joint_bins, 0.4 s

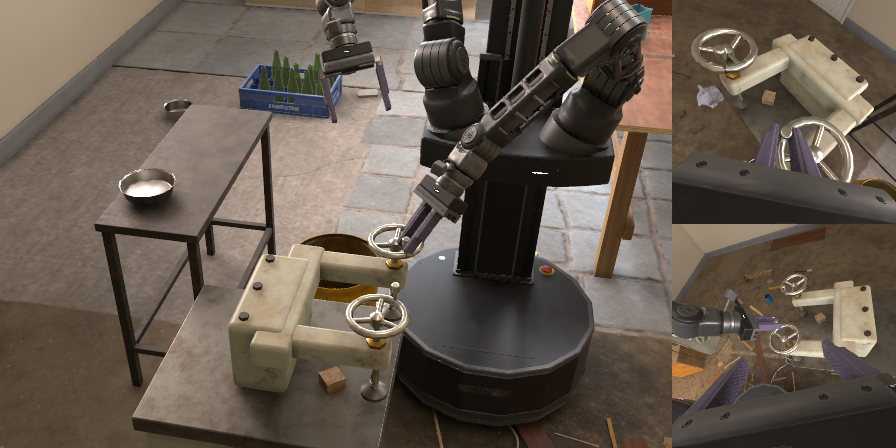R joints 19 -42 -29 137 12 58 107, 290 -353 976, 60 36 -72, 35 -92 -17, 110. L joints -25 51 16 111 57 -18 99, 476 -216 766, 42 -50 -76, -77 -64 0, 18. Torso joints 455. Camera 1835 -93 1746, -81 -16 -56, -20 98 0

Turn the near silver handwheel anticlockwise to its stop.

128 128 128 128 128 128 128 255 144 117 149 163 103 105 152 34 128
